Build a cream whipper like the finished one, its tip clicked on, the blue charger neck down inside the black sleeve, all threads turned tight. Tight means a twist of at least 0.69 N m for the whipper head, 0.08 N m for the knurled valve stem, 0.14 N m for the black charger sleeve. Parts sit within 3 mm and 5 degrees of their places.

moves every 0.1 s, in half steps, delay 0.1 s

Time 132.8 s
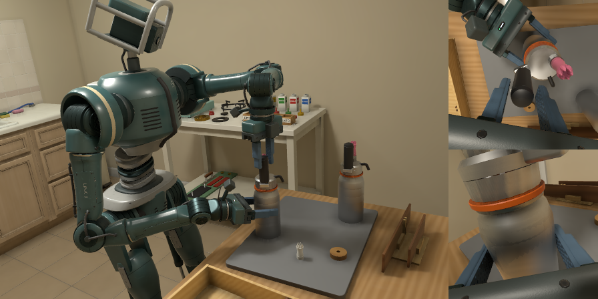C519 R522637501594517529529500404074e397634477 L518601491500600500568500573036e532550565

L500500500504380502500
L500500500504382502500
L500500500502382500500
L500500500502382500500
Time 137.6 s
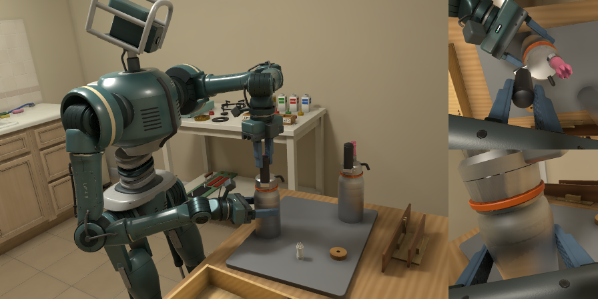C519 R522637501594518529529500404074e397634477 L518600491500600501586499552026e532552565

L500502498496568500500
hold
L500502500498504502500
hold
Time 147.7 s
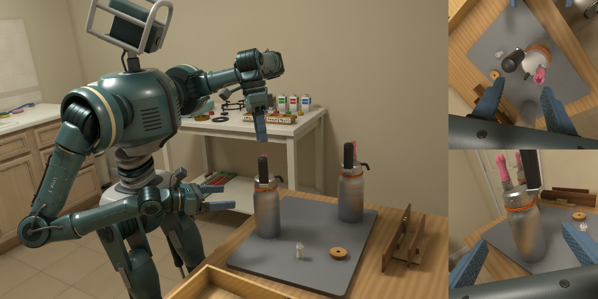C519 R492621492594517529529500404100e366623468 L519586500511597480484522596050e536543582

L502492520478414518500e503494538
L502494518476414520500
L500496518474414520500
L500494518474414522500
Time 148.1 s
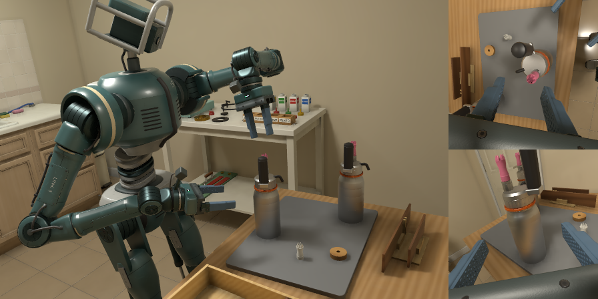C519 R492621492594517529529500404100e367623468 L519584505516594471427531561050e536543591

L500494520474416524500
L502496520472416526500
L502496522471418529500
L500494522469420529500
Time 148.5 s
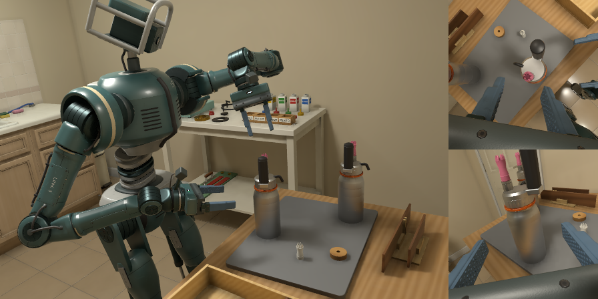C519 R492621492594517529529500404100e367623468 L519583509521590463402522498050e537544598

L500494526476440522500
L499494530486466514500
L498496522494484508500
hold
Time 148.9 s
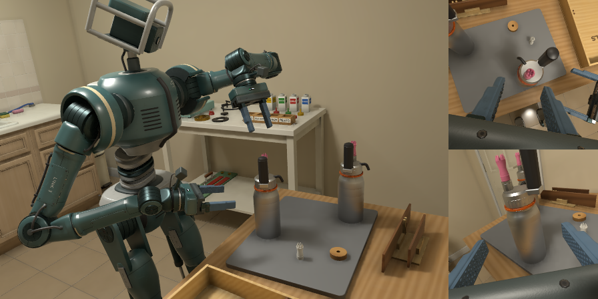C519 R492621492594517529529500404100e367623468 L519581514524587456412501453050e536546606

hold
L500500500
hold
hold
hold
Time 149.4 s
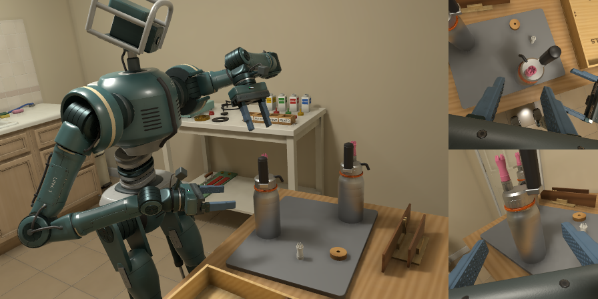C519 R492621492594517529529500404100e367623468 L519581516524587456413500451050e536546608

hold
hold
L500500502
hold
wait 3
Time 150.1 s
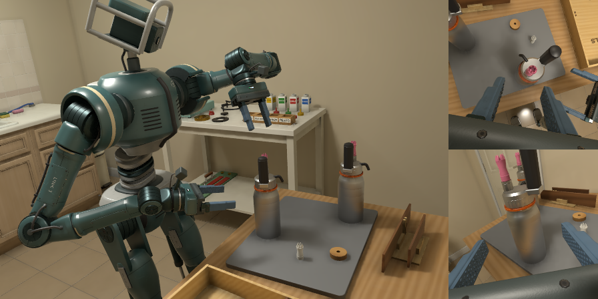C519 R492621492594517529529500404100e367623468 L519581516524587456413500451050e536546608

hold
hold
hold
hold
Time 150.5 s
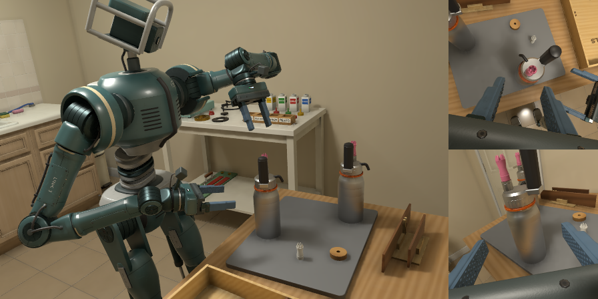C519 R492621492594517529529500404100e367623468 L519581516524587456413500451050e536546608

done
